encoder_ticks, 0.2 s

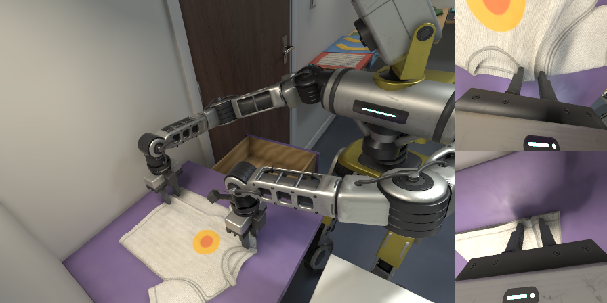R joints 62 52 -52 69 -111 98 -92, 513 -418 153, 0 0 -100, -98 -21 0, 31. L joints 88 -11 -98 61 92 -82 -5, 446 -120 153, 1 -1 -100, -98 -22 -1, 30. Torso joints 338. Base. Camera 683 194 719, -46 -67 -58, -75 64 -15
2753,2643,1458,2835,781,3158,997,31,3053,1924,930,2747,3094,1118,1991,30,338,0,0,2048

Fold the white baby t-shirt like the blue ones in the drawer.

2751,2640,1456,2828,780,3155,994,30,3049,1920,928,2737,3096,1116,1985,30,337,0,0,2048
